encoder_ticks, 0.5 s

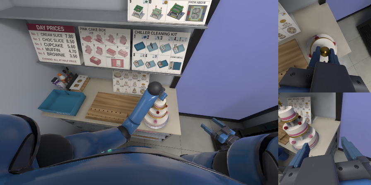R joints 78 -1 107 70 -111 -80, 331 -464 292, 81 42 -41, 46 -89 0, 94. L joints -41 22 114 0 -106 0, 481 -129 372, 38 -32 -87, -65 -76 0, 26. Torso joints 845. Base. Camera 102 5 940, 58 4 -82, 7 -100 0
2941,2042,3269,2847,790,1133,94,1584,2295,3341,2044,847,2049,26,845,0,0,2048

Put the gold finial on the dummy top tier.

2940,2042,3269,2847,790,1133,94,1584,2281,3333,2044,868,2049,40,845,0,0,2048
